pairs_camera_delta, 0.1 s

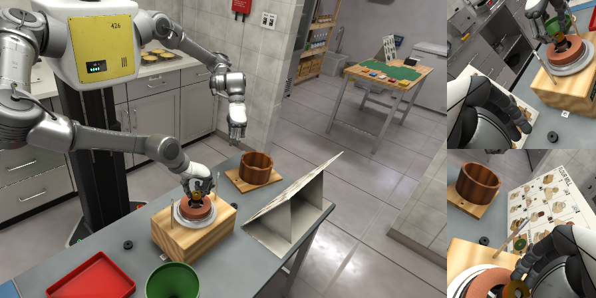R -91 145 936, -10 83 55, 92 -13 37, 25, tips 15 30 134, 26 71 135, 7 72 135, -11 44 62. L 34 -37 1141, -10 82 56, -20 -57 80, 25, tips 15 -30 134, 25 -71 135, 7 -71 135, -11 -44 71. Base. Camera 865, 10 -83 -56

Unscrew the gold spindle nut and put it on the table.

R: position x=+0 y=+0 z=-1 rotation rx=+1.7 ry=-11.2 rz=-7.4 grip=-15 thumb thumb_x=+2 thumb_y=+21 thumb_z=-7 index index_x=-2 index_y=-11 index_z=-3 middle middle_x=+0 middle_y=-10 middle_z=-3 ring ring_x=+0 ring_y=+0 ring_z=-1 | L: position x=+0 y=+0 z=+0 grip=+1 thumb thumb_x=-1 thumb_y=+0 thumb_z=+0 index index_x=+0 index_y=+0 index_z=+0 middle middle_x=+0 middle_y=+0 middle_z=+0 ring ring_x=+0 ring_y=+0 ring_z=+0 | base forward=+0 left=+0 turn_left=+0.0
